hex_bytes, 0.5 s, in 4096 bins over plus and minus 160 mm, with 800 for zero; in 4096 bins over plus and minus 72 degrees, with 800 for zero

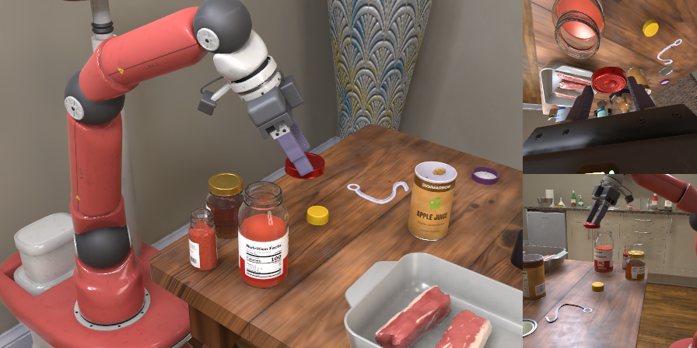R 56 446 836, 49 87 0, 0 0 100, 58. Camera 649, 0 50 87, 100 1 0

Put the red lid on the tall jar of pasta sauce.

97376A7C36F08046138F3
